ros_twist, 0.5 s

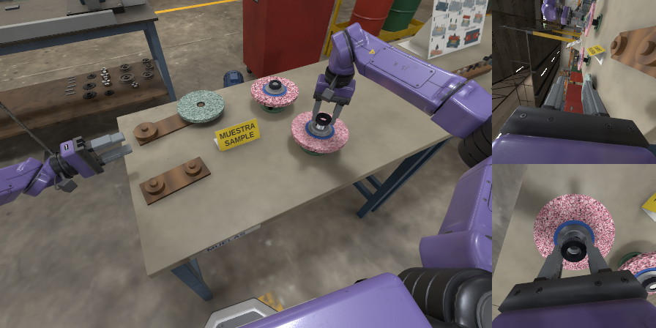R 555 -400 123, 0 0 -100, 59 81 0, 45. L 605 173 135, 25 -97 0, 0 0 -100, 36. Base. Head -17 52. Camera 122 -22 571, 58 -18 -79, -29 -96 0

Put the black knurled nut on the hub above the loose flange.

right_twist: {linear: {x: 0.001, y: 0.001, z: -0.027}, angular: {x: 0.00, y: 0.00, z: 0.00}}
right_gripper: {position: 0.035}
left_twist: {linear: {x: 0.000, y: 0.000, z: 0.000}, angular: {x: 0.00, y: 0.00, z: 0.00}}
left_gripper: {position: 0.036}
cmd_vel: {linear: {x: 0.000, y: 0.000}, angular: {z: 0.000}}
head: {pan: 0.00, tilt: 0.00}
